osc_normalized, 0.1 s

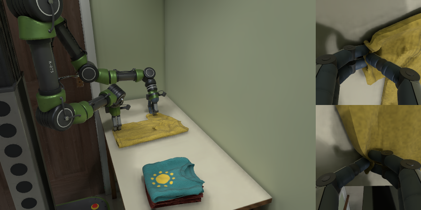R 324 74 15, 0 0 -100, 6 -100 0, 0, tips 0 -7 141, 12 8 144, -12 8 144. L 569 169 15, 1 1 -100, 6 -100 -1, 0, tips 0 4 140, 12 -8 143, -12 -8 144. Base. Camera 168 -1101 649, 29 87 -40, 94 -33 -2

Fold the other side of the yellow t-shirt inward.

[0.000, -0.005, 0.006, 0.000, 0.000, 0.000, 1.00, 0.000, 0.007, -0.007, 0.000, -0.008, 0.000, 0.000, 0.000, 0.000, -0.002, 0.001, 0.006, 0.000, 0.000, 0.000, 1.00, 0.000, -0.020, -0.012, 0.000, 0.013, -0.012, 0.000, 0.020, -0.006, 0.000, 0.000, 0.000]
